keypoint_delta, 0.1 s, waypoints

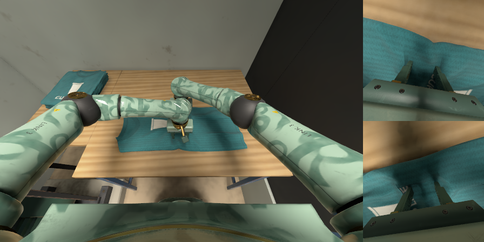R -3 547 421, -1 100 0, 100 1 -2, 54. L -8 547 290, -1 100 1, -100 -1 0, 55. Base. Head 0 55. Camera 564, 0 82 57, 100 0 0

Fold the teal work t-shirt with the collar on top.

R501498501497500498507500498 L500498500495500500505500500 B500500500 E503496
